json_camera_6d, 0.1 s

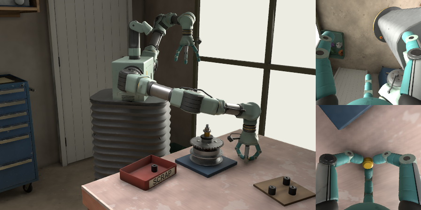R 416 261 1485, 0 97 26, 35 -24 90, 22, tips 0 -21 132, 16 9 132, -16 9 132. L 176 -275 1943, 0 97 26, -17 25 -95, 142, tips 0 82 147, 71 -41 147, -71 -41 147. Base. Camera 636, 0 -97 -26
{"right": {"position": [0.416, 0.261, 1.485], "rotation": [-0.935, -0.094, 0.341, 0.354, -0.243, 0.903], "gripper": 0.022, "thumb": [0.000, -0.021, 0.132], "index": [0.016, 0.009, 0.132], "middle": [-0.016, 0.009, 0.132]}, "left": {"position": [0.176, -0.275, 1.943], "rotation": [0.986, 0.044, -0.160, -0.166, 0.255, -0.953], "gripper": 0.142, "thumb": [0.000, 0.082, 0.147], "index": [0.071, -0.041, 0.147], "middle": [-0.071, -0.041, 0.147]}, "base": [0.000, 0.000, 0.000]}

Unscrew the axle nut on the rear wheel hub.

{"right": {"position": [0.416, 0.261, 1.485], "rotation": [-0.935, -0.094, 0.341, 0.354, -0.243, 0.903], "gripper": 0.030, "thumb": [0.000, -0.023, 0.132], "index": [0.020, 0.011, 0.132], "middle": [-0.020, 0.011, 0.132]}, "left": {"position": [0.176, -0.275, 1.943], "rotation": [0.986, 0.043, -0.160, -0.166, 0.255, -0.953], "gripper": 0.142, "thumb": [0.000, 0.082, 0.147], "index": [0.071, -0.041, 0.147], "middle": [-0.071, -0.041, 0.147]}, "base": [0.000, 0.000, 0.000]}
